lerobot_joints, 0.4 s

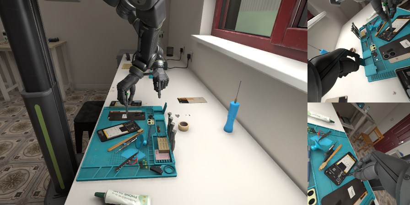R joints 64 34 -128 94 -91 69 40, 258 -229 855, -3 0 -100, -92 -39 3, 2, tips 13 32 105, 20 47 105, 5 46 106, -8 34 52, -18 34 47. L joints 59 -2 -121 53 114 -18 -44, 421 -120 842, -6 0 -100, -13 99 1, 0, tips 28 -65 79, 24 -89 104, 5 -33 54, -8 -32 49, -18 -31 46. Torso joints 923. Base. Camera 189 -866 1180, 24 86 -45, 96 -26 2
{"right_j1.pos": 64.3, "right_j2.pos": 34.3, "right_j3.pos": -128.3, "right_j4.pos": 94.5, "right_j5.pos": -90.6, "right_j6.pos": 69.1, "right_j7.pos": 39.8, "right_grip.pos": 2, "right_thumb_x.pos": 13.4, "right_thumb_y.pos": 31.8, "right_thumb_z.pos": 104.9, "right_index_x.pos": 20.3, "right_index_y.pos": 46.5, "right_index_z.pos": 105.0, "right_middle_x.pos": 5.0, "right_middle_y.pos": 46.3, "right_middle_z.pos": 105.6, "right_ring_x.pos": -7.9, "right_ring_y.pos": 33.8, "right_ring_z.pos": 52.1, "right_little_x.pos": -18.2, "right_little_y.pos": 33.6, "right_little_z.pos": 46.9, "left_j1.pos": 58.8, "left_j2.pos": -2.3, "left_j3.pos": -120.6, "left_j4.pos": 53.5, "left_j5.pos": 113.5, "left_j6.pos": -18.0, "left_j7.pos": -44.1, "left_grip.pos": 0, "left_thumb_x.pos": 27.7, "left_thumb_y.pos": -65.2, "left_thumb_z.pos": 79.1, "left_index_x.pos": 23.6, "left_index_y.pos": -89.1, "left_index_z.pos": 104.2, "left_middle_x.pos": 4.6, "left_middle_y.pos": -33.4, "left_middle_z.pos": 53.7, "left_ring_x.pos": -7.9, "left_ring_y.pos": -31.7, "left_ring_z.pos": 49.4, "left_little_x.pos": -18.2, "left_little_y.pos": -31.3, "left_little_z.pos": 46.2, "t1.pos": 923.1, "forward.pos": 0.0, "left.pos": 0.0, "turn_left.pos": 0.0}

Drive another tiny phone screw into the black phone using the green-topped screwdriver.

{"right_j1.pos": 66.4, "right_j2.pos": 28.7, "right_j3.pos": -133.7, "right_j4.pos": 96.1, "right_j5.pos": -96.1, "right_j6.pos": 71.2, "right_j7.pos": 35.8, "right_grip.pos": 0, "right_thumb_x.pos": 13.9, "right_thumb_y.pos": 36.8, "right_thumb_z.pos": 103.5, "right_index_x.pos": 19.5, "right_index_y.pos": 43.7, "right_index_z.pos": 104.7, "right_middle_x.pos": 4.9, "right_middle_y.pos": 44.0, "right_middle_z.pos": 104.6, "right_ring_x.pos": -7.9, "right_ring_y.pos": 33.9, "right_ring_z.pos": 52.0, "right_little_x.pos": -18.0, "right_little_y.pos": 33.7, "right_little_z.pos": 46.8, "left_j1.pos": 58.4, "left_j2.pos": -2.4, "left_j3.pos": -120.3, "left_j4.pos": 52.9, "left_j5.pos": 113.7, "left_j6.pos": -18.1, "left_j7.pos": -44.7, "left_grip.pos": 0, "left_thumb_x.pos": 27.7, "left_thumb_y.pos": -65.3, "left_thumb_z.pos": 78.9, "left_index_x.pos": 24.0, "left_index_y.pos": -92.3, "left_index_z.pos": 102.3, "left_middle_x.pos": 4.6, "left_middle_y.pos": -33.4, "left_middle_z.pos": 53.6, "left_ring_x.pos": -7.9, "left_ring_y.pos": -31.8, "left_ring_z.pos": 49.3, "left_little_x.pos": -18.1, "left_little_y.pos": -31.3, "left_little_z.pos": 46.1, "t1.pos": 924.6, "forward.pos": 0.0, "left.pos": 0.0, "turn_left.pos": 0.0}
